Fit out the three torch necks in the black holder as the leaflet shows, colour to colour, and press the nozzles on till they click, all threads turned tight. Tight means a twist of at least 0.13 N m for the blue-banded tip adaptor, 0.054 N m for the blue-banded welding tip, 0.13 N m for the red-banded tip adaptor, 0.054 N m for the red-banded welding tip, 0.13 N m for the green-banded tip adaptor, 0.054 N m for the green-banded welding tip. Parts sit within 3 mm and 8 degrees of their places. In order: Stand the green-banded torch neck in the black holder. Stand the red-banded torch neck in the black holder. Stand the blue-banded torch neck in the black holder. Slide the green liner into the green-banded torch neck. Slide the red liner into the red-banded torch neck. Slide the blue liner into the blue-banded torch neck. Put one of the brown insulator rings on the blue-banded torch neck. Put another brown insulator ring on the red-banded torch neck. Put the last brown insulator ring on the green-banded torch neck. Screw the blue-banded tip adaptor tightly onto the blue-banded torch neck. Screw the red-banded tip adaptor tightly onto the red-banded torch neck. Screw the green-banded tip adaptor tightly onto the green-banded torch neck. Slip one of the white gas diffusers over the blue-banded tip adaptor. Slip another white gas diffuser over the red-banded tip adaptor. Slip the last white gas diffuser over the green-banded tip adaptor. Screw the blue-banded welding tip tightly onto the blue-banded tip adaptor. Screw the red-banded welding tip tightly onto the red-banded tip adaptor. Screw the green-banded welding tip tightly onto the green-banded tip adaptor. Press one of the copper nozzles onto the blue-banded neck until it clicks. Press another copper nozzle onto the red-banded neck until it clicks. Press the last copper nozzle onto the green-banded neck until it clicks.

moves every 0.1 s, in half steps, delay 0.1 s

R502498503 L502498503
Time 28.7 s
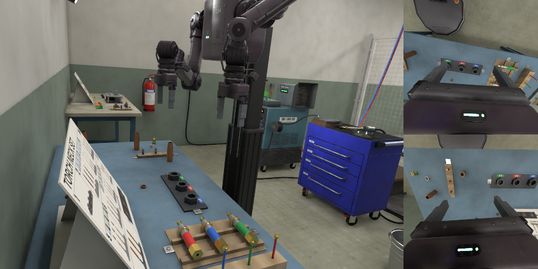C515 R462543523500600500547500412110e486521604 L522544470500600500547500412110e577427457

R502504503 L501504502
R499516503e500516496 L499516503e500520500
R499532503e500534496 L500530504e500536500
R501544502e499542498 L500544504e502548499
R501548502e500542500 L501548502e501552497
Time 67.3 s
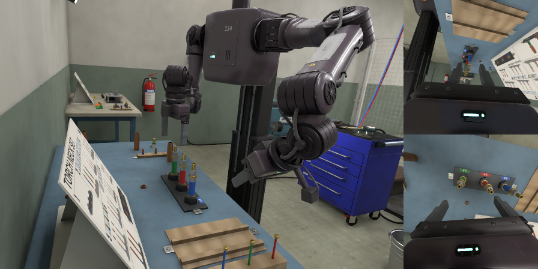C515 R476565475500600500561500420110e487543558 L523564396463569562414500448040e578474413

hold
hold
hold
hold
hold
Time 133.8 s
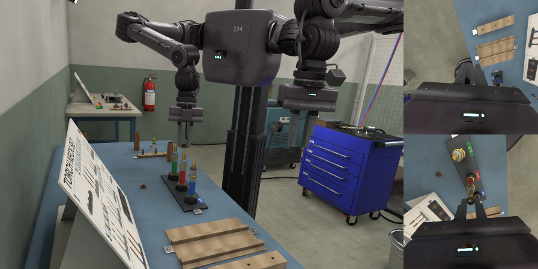C515 R486568464502599483599500513019e428472514 L551539392500600500400500499020e613458430

R501530502
R499530503
R499526503e504508495
R499516503e504502495
Re500506500
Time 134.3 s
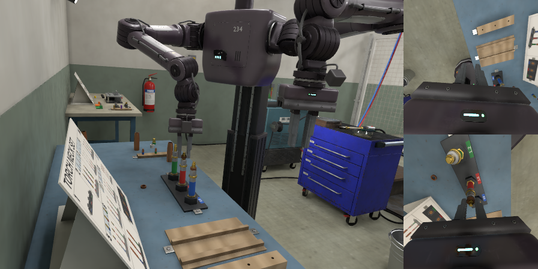C515 R486577463502599483599500513019e429477513 L551539392500600500400500499020e613458430

hold
hold
R499498503500500500511
hold
hold
hold
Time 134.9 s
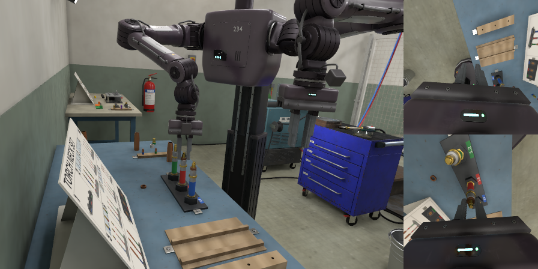C515 R486577463502599484599500513019e429477513 L551539392500600500400500499020e613458430

hold
hold
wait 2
R501474502
R499450503500500500506
R490440506503506501500e492464505
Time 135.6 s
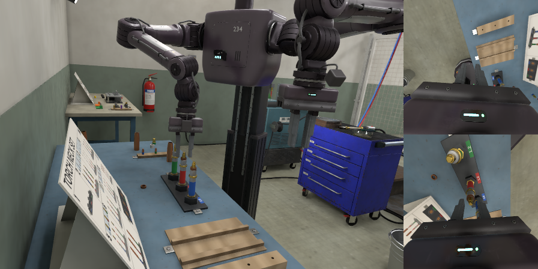C515 R486573463502599483599500513030e429476513 L551539392500600500400500499020e613458430

R475444506504514500500e489464509
R445472506506520501500
R418508509507524500500
R402542510511528498500
R399564512512530500500
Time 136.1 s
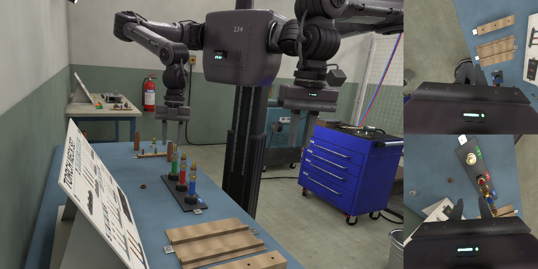C515 R472567465500599489600500496036e424470519 L551539392500600500400500499020e613458430

R412578511512532500500e492534514
R433584510509530499500e502542503
R458580508506524498500e508542495
R478570507506520498500
R490548504504514500500
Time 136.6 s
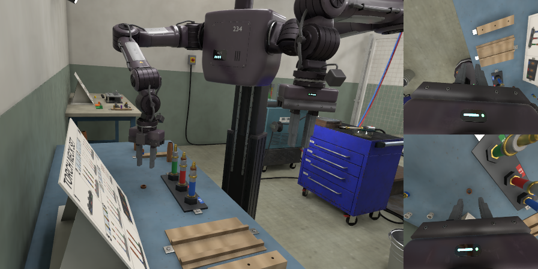C515 R453589467500600499595500470036e422480524 L551539392500600500400500499020e613458430

R499530503502508499500
R500514504500504500500
hold
R499498503
hold
hold
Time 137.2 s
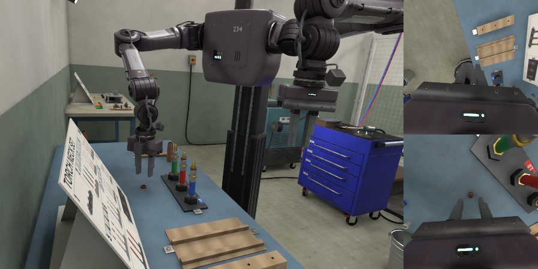C515 R453595467500600501593500464036e424485522 L551539392500600500400500499020e613458430

hold
R498516501
R498536501
R499544503
R498542501
R498532501
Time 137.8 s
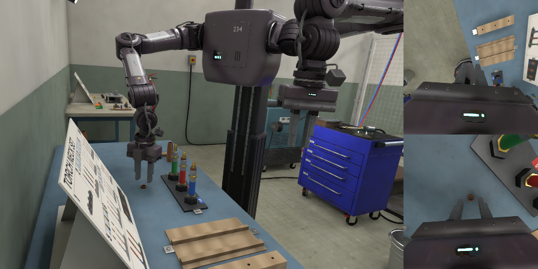C515 R452602467500600501593500464036e426489521 L551539392500600500400500499020e613458430

R499520503497500499464
R499508503
hold
hold
hold
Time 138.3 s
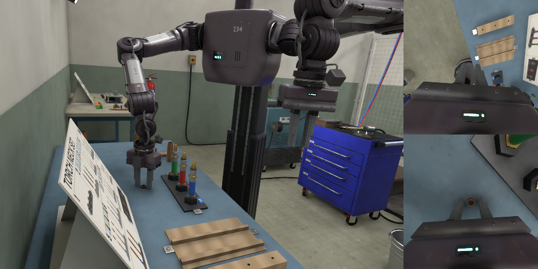C515 R452607467500600500593500464034e427492521 L551539392500600500400500499020e613458430

hold
hold
hold
R499472503500494500500e497480495
R499440503500488500500e487458499
R498408501500480500500
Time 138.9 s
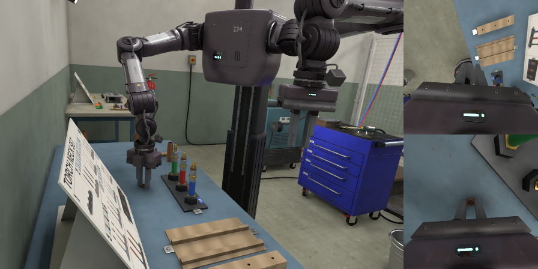C515 R452605467500600500594500466019e426490521 L551539392500600500400500499020e613458430

R500386504500472500500
R503378505500468500500
R511386510503468501500e490432506
R533402526503470501500e493440507
R558420546502470499500e495456510
